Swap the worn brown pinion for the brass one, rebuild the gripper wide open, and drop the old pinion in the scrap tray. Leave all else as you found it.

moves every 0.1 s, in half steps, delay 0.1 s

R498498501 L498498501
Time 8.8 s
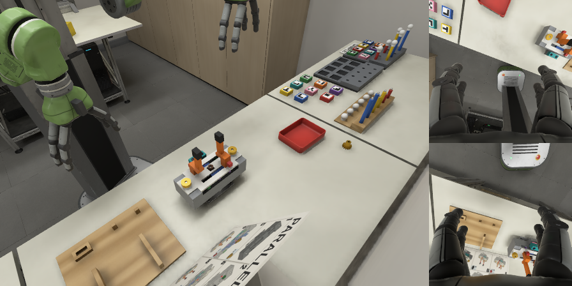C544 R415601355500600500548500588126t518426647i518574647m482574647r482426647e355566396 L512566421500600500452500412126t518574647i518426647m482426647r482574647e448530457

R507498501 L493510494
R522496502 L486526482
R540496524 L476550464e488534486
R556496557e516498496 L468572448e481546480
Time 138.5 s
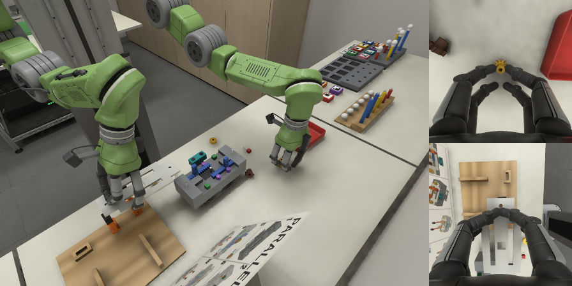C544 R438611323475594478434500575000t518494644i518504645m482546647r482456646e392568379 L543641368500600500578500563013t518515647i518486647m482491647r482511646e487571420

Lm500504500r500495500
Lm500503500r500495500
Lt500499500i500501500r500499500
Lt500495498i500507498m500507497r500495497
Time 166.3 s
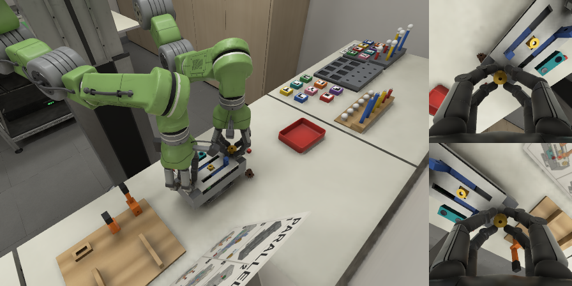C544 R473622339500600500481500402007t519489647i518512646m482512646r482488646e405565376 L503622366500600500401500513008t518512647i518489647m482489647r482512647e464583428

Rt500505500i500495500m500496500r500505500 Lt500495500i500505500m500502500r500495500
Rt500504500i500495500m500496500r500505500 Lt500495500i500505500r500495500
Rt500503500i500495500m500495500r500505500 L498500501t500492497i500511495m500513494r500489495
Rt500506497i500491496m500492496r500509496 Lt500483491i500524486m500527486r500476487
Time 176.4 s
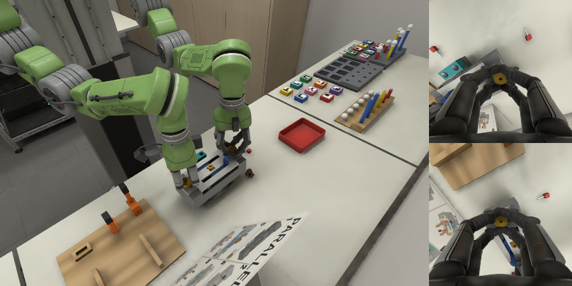C544 R473622339500600500488500599000t519496645i518503645m482505646r482499644e406576375 L503623366500600500600500494000t519504645i518495646m482496645r482505646e463576430

R499498503502616499500 L498498501499616498500
R498498501502616499500m500458465 L498496501499616498500
R498498501502618499500i500461468 L498498501500616500500e500478500
R499498503500618500500 L498498501500616500500
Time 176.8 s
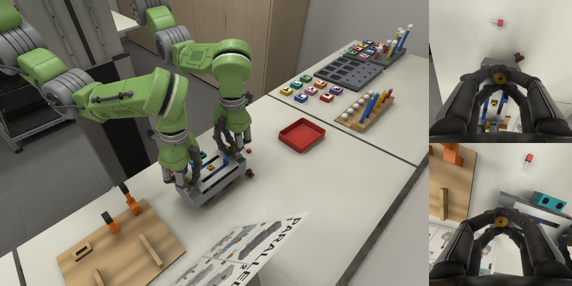C544 R472622339500600500565500576000t519497645i518503645m482506647r482499644e406579375 L503623366500600500564500423000t519504645i518495646m482496645r482505645e462573431

R501498502500616500500 L498496501499616498500
R500498500500616500500 L498496501499616498500
R498498501500618500500 L498496501500616500500
R498496501500618500500 L498498501500616500500
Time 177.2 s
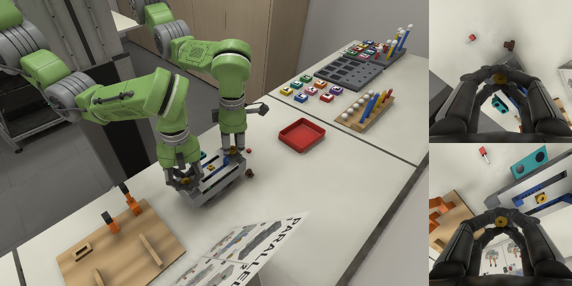C544 R472622339500600500600500504000t519497645i518504646m482507647r482499643e407581375 L503623366500600500487500401000t519504645i518495646m482496645r482505645e462569431

R500496500500616500500 L498498501499618498500
R500498500500616500500 L498496501499618498500
R498498501499608498500i500459467 L498496501500608500500
R498498501499572498500 L498498501500570500500
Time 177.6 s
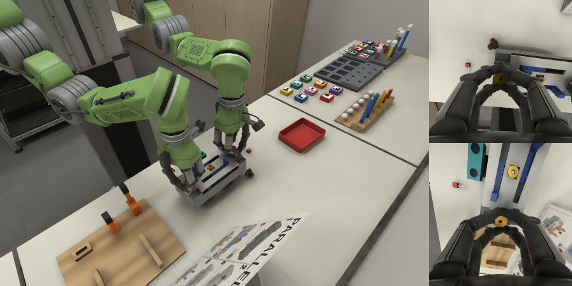C544 R473622339500600500571500429000t519496645i518505646m482507647r482499643e407583374 L503623367500600500418500442000t519504645i518495646m482496645r482505646e462566432

hold
hold
L498496501500500500500t499472482i500541469m500538472r500461471
Lt499478487i500534478m500531480r500468479
hold
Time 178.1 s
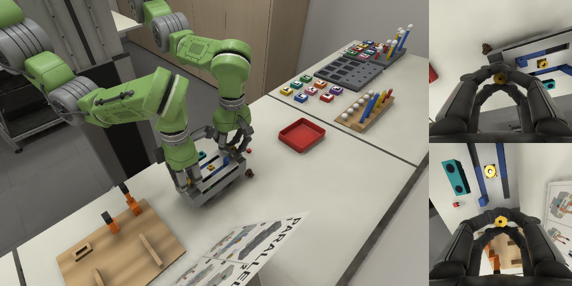C544 R473622339500600500554500416000t519496645i518505646m482507647r482499643e407583374 L503623367500600500408500461000t519504645i518495646m482496645r482505646e462565432

R498498501500500500500 Lm500530480
Lr500468479
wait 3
R498488501500484500500t499526483i500462471m500460469r500533476 L498486501500484500500t500481489i500531481m500528483r500471482
R498480501500464500500t499513492i500478486m500476484r500517489 L496478502500464500500t500492495i500516491m500514493r500485492
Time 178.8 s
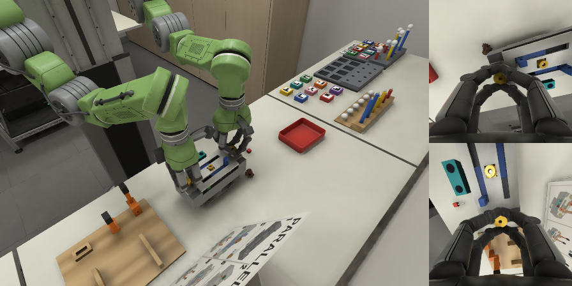C544 R473622339500600500557500418000t519496645i518505646m482507647r482499644e407583374 L503622367500600500410500457000t519504646i518494647m482495645r482505646e462565432

R498482501500432500500t499496500i500500498m500498497r500496501 L496480500500434500500t500505499i500498498m500497499r500502499
R497492503500406500500t499490501i500508500m500507499r500487503 L496494502500408500500t500509501i500492500m500489502r500510501
R499498503500392500500 L498500501500392500500r500509501
R500498500498388501500i500507501 L499500503500390500500t500505501
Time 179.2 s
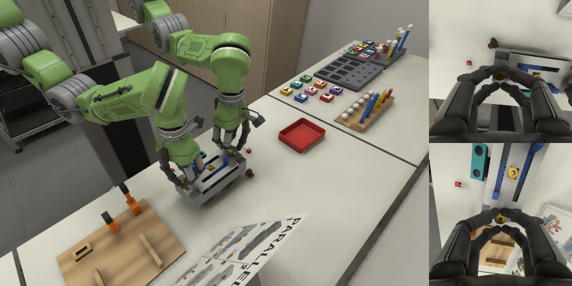C544 R473620340501600500593499464007t518488646i518511646m482512646r482489646e407581374 L503620366500600500448500414007t519512646i518489646m482488646r482511646e462567431

R498500501498388501500t500498501 L499498503500390500500
R496500502500390500500 L498498501500390500500
R498498501500388500500 L498500501500388500500i500499500
R498498501500388500500e502494499 L498500501501388502500e503508497
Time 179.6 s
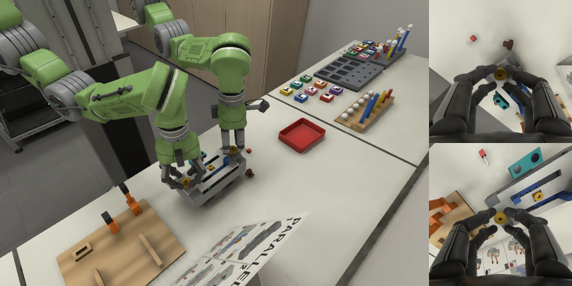C544 R473620339500600500591500541012t518486647i518514646m482514646r482486646e407579375 L503620366500600500524500403011t519514646i518487646m482486647r482514646e462571431

R499498503500388500500 L498498501500390500500
R498498501498390501500 L498498501500390500500
R498498501498390501500 L498500501500390500500
R498498501500388500500 L499500503500390500500
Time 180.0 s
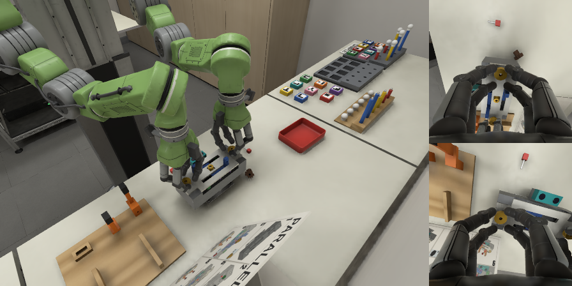C544 R473620339500600500535500593012t518486647i518514646m482514646r482486646e407577375 L503620366500600500586500448012t519514646i518486646m482486647r482514646e462573430

R498498501500388500500 L499498503500390500500
R498498501500388500500 L498498501501390502500
R499498503500388500500 L498498501501390502500
R498500501500390500500 L498498501500390500500
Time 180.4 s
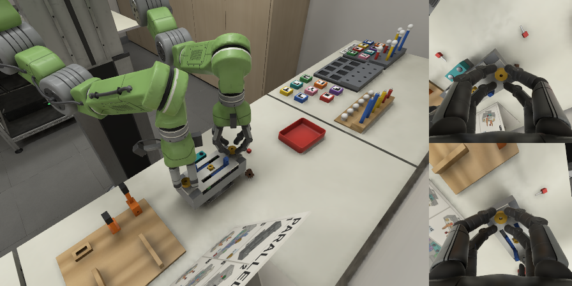C544 R473620339500600500458500591012t518486647i518514646m482514646r482486646e406574375 L503620366500600500597500524012t519514646i518486646m482486647r482514646e463576430

R498498501499390498500 L498498501500388500500
R496498502499388498500 L498498501500390500500
R497498503500388500500 L498498501500390500500
R498498501498388501500 L498500501500390500500
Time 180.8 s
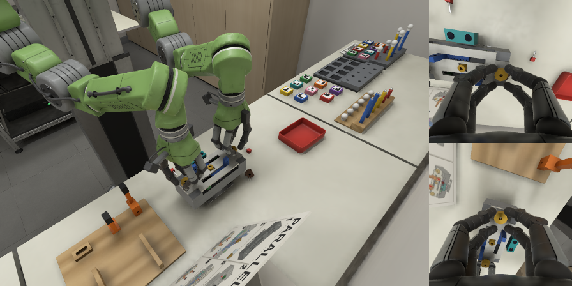C544 R472620340500600500406500534012t518486647i518514646m482514646r482486646e405571375 L503620366500600500552500586012t519514646i518486646m482486647r482514646e463579429

R498498501498388501500 L499500503500390500500
R498498501499388498500 L499500503500390500500
R498498501500390500500 L498498501500390500500
R498498501500390500500e502492499 L498498501500388500500e502500499
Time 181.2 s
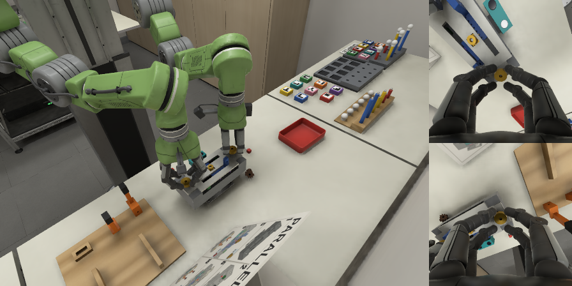C544 R473620340500600500406500466012t518486647i518514646m482514646r482486646e405569376 L503620366500600500486500599012t519514646i518486646m482486647r482514646e464581428

R500498500500388500500 L498498501498390501500
R498502501500394500500 L499500503498394501500
R499510503500416500500 L499508503500418500500
R499516503499446498500 L498514501500446500500
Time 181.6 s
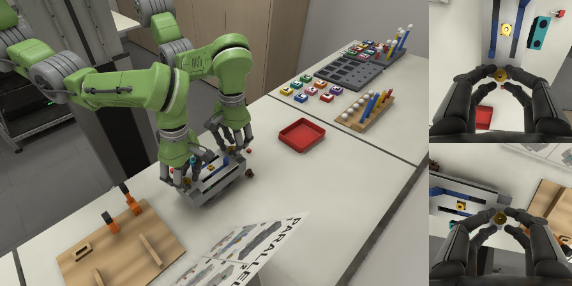C544 R473621339500600500460500408012t518486647i518514646m482514646r482486646e405567376 L503620366500600500418500558012t519514646i518486646m482486647r482514646e464583428

R498512501499474498500 L498514501500474500500
R496506502 L498506501500490500500
R498500501500498500500
hold
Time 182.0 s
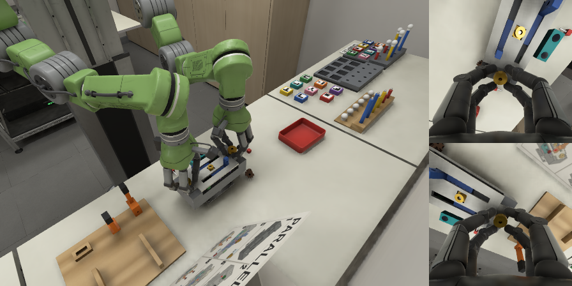C544 R473623340500600500472500404012t518486647i518514646m482514646r482486646e404567376 L503623366500600500412500547012t519514646i518486646m482486647r482514646e464584428

hold
Rt500503500i500498500m500498500r500502500 Lt500498500i500502500m500503500r500498500
Rt500506500i500496500m500495500r500504500 Lt500495500i500505500m500505500r500495500
Ri500496500r500504500 Lm500506500
Rt500506500i500495500m500495500r500504500 Lt500495500i500505500m500506500r500495500
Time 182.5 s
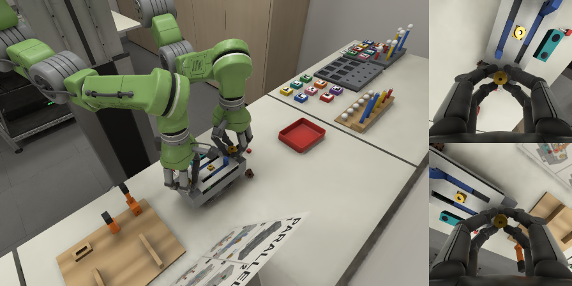C544 R473623340500600500472500404006t518490647i518512646m482512647r482488646e405567376 L503623366500600500412500548006t519511646i518489647m482489647r482511647e464584428

Rt500505500i500495500m500495500r500504500 Lt500495500i500505500m500501499r500499500
Ri500495500m500499500r500505500 Lt500495500i500505500m500500499
Ri500495500r500505500 Lt500496498i500506497m500509496r500492497
Rt500508496i500490495m500489495r500510495 Lt500487493i500520489m500524489r500478489
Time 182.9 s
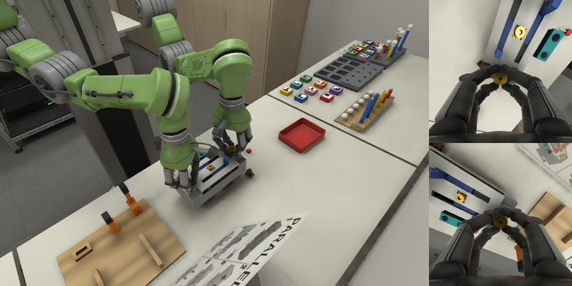C544 R473622340500600500472500404000t518494647i518508647m482509647r482493647e405567376 L503623366500600500412500548000t519506647i518493647m482491646r482509647e464584428

Rt500520489i500473484m500471484r500526485 Lt500482489i500527484m500530484r500472484
Rt500530480i500460470m500459471r500538471 Lt500480488i500529481m500530482r500471482
R498498501500508500500t500532477i500458466m500458467r500540468 L496496500500508500500t500479487i500531479m500531479r500470480
R498496501500544500500t500527481i500463472m500464473r500535473 L496496500500542500500t499476484i500534475m500535474r500467476
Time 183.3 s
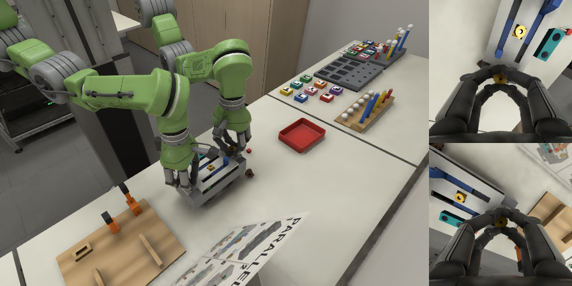C544 R473623340500600500470500405000t519498646i518504645m482503644r482497644e405567376 L503623367500600500413500549000t519503645i518497645m482497645r482503644e464584428

R498496501500582500500t500525484i500466476m500468477r500531477 L497498499500582500500t499474482i500537471m500539469r500464472
R498496501500604500500t499523485i500468478m500469479r500529480 L498498501500604500500t499473480i500539469m500540467r500462470
R498496501499610498500t499525483i500466475m500466475r500532476 L496496502500610500500
R498498501499610498500t499528480i500462470m500462471r500536472 L496496500500610500500t500473481
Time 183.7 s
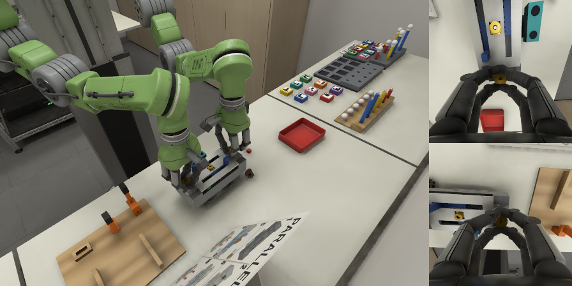C544 R473623340500600500418500443000t519498646i518504645m482504645r482497644e405570376 L503623367500600500460500592000t519503645i518497645m482497645r482502644e463583429

R498498501500610500500t499529479i500461469m500461469r500537470 L497498499500610500500r500463471
R498498501500610500500m500461468 L496498500498608501500
R498498501500610500500 L496496502498608501500
R498498501500610500500 L496498500499608498500
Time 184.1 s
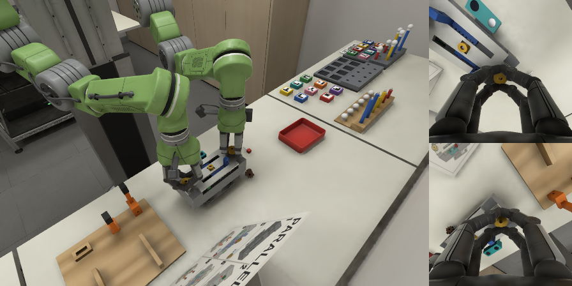C544 R473623340500600499401500517000t519498646i518503645m482504645r482498644e405573376 L503622367499600500535501594000t519504645i518496645m482496646r482503644e463581429

R498498501502610499500r500536471 L496498500499610498500m500541466
R498496501500610500500 L496496500500610500500
R498498501500610500500 L496496502500608500500t499473481
R498498501500610500500 L496498502499608498500
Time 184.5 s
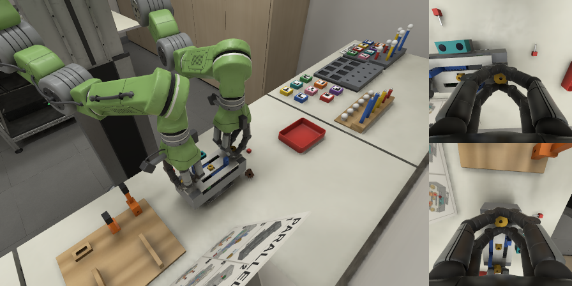C544 R473623339500600500442500581000t519497646i518503645m482505646r482498644e406575375 L503622366500600500590500543000t520503645i518496645m482495647r482503644e463578430

R498498501500610500500m500459467 L496498502499608498500
R498498501500610500500 L498498501500610500500
R498498501500610500500m500460468 L498498501500608500500
R499498503500610500500 L498498501499608498500
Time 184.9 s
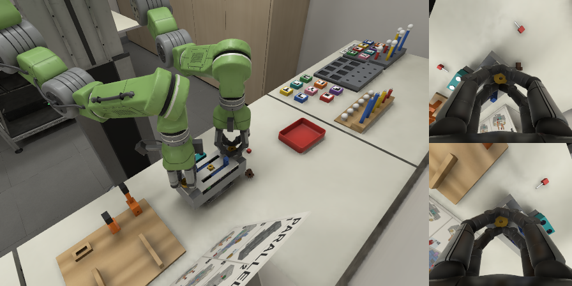C544 R473623339500600500516500599000t519497646i518502644m482505646r482499643e406578375 L503623366500600500595500468000t520503644i518496645m482494647r482503644e463576430

R498496501500610500500i500463470 L496498500499608498500
R498498501499608498500m500459467 L496498502500608500500
R498498501499610498500t499531478 L498498501500608500500
R498498501500610500500m500458466 L498498501500610500500
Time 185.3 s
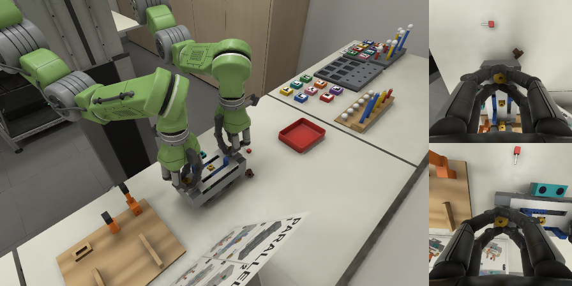C544 R473623339500600499581500559000t519496647i518502644m482506647r482499643e406580375 L503623366500600500546500411000t520503645i518495646m482495647r482503644e462573431

R498498501502610499500 L496498502499608498500i500540467
R498498501502610499500t499532477r500535472 L496498502499608498500i500541467
R498498501500610500500 L496498502500608500500e500478500
R498498501500610500500 L498498501500608500500
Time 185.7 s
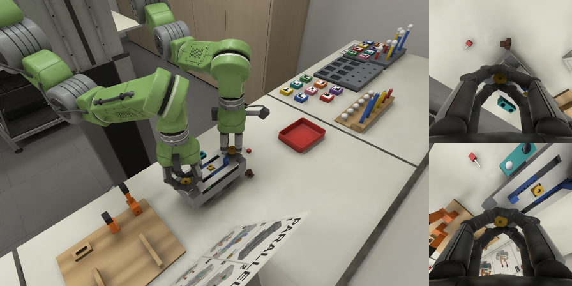C544 R473623339500600500599500485000t519494647i518502644m482505647r482499643e407582375 L503622366500600500471500404000t520503645i518494646m482494647r482503644e462570431

R498498501500610500500 L498498501500608500500
R498498501500610500500 L498498501500608500500
R498498501500602500500 L498498501500602500500
R498498501499566498500m500457465 L498498501498566501500m500543465
